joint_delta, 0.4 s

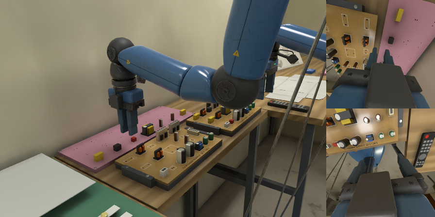R joints 13 -32 137 0 -105 -13, 230 -250 94, 0 0 -100, 0 -100 0, 94. L joints 2 5 101 0 -106 88, 461 227 67, -1 -1 -100, 100 0 -1, 23. Torso joints 744. Camera -67 723 382, 59 -74 -34, -79 -61 -4

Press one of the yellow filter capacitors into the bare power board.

R502500500500500498500 L615558395495549383500
